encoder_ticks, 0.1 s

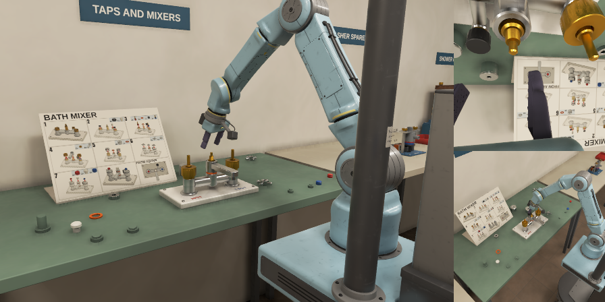R joints -3 25 7 108 0 28 -29, 590 102 171, 35 16 -92, -41 91 0, 69. Torso joints 531. Base. Camera -388 697 397, 80 -56 -21, -57 -82 1
2012,2337,2128,3280,2051,2372,1722,69,531,0,0,2048

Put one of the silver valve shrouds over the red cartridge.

2036,2411,2136,3164,2023,2444,1669,69,531,0,0,2048
